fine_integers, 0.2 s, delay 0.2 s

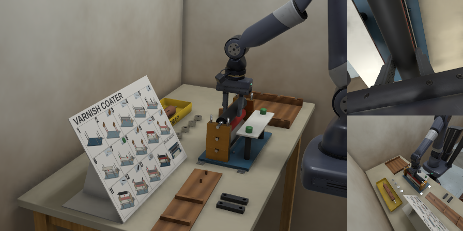R 432 13 128, 1 0 -100, 100 -1 1, 39. Base. Camera 14 1480 705, 37 -85 -37, -92 -40 2
43235,1287,12795,22332,22039,123,3925,0,0,0

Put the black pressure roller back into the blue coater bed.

43187,1275,12463,22321,22029,135,6020,-7,7,-3
